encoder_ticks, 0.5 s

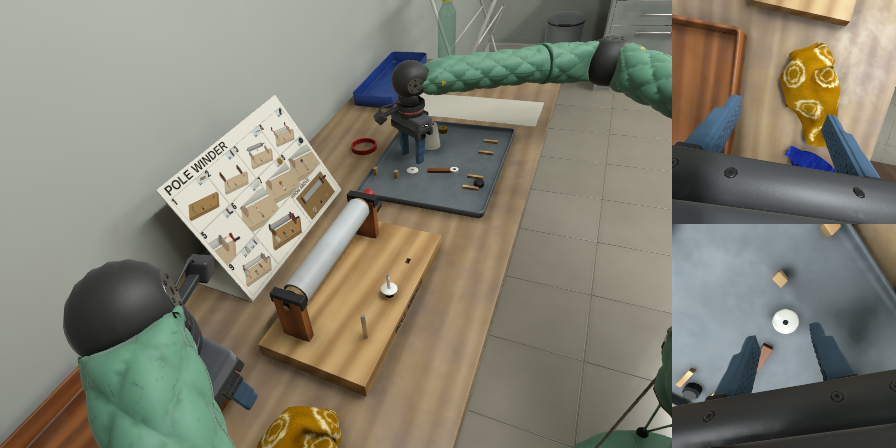R joints 87 38 -82 93 -92 95 -21, 841 -160 61, 0 0 -100, 97 -25 0, 51. L joints 141 95 -113 113 106 -103 -52, 545 622 258, 18 -22 -96, -96 -26 -12, 82. Torso joints 517. Base. Camera 182 702 732, 59 -50 -63, -72 -68 -13
3034,2483,1111,3111,997,3131,1809,51,3657,3129,763,3331,3253,880,1453,82,517,0,0,2048

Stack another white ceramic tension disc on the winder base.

3011,2483,1102,3108,978,3109,1806,51,3657,3129,763,3331,3253,880,1453,82,517,0,0,2048
